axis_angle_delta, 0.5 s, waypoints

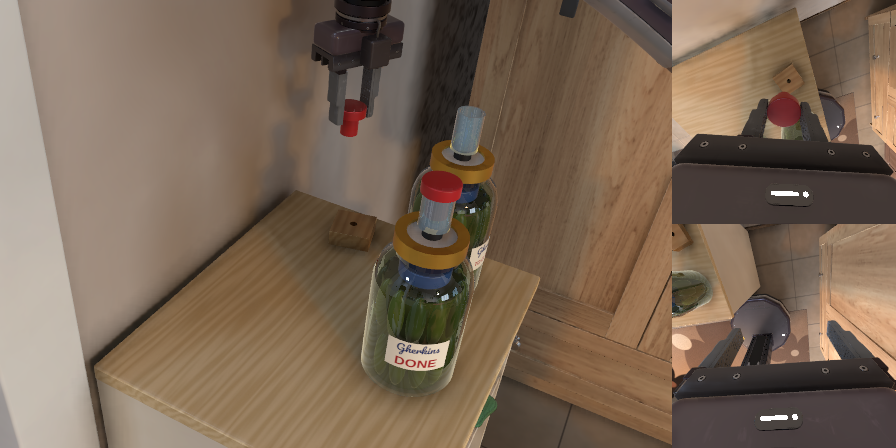R 392 -221 335, 1 -2 -100, 0 -100 2, 110. L 586 77 206, 1 -1 -100, -38 -92 0, 40. Base. Camera 194 825 609, 39 -72 -57, -85 -52 8

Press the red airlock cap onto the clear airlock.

left position: -8.6 0.2 10.2; rotation: 0.28 0.85 0.44 0.4; gripper: 3.0
base: 0.0 0.0 0.0
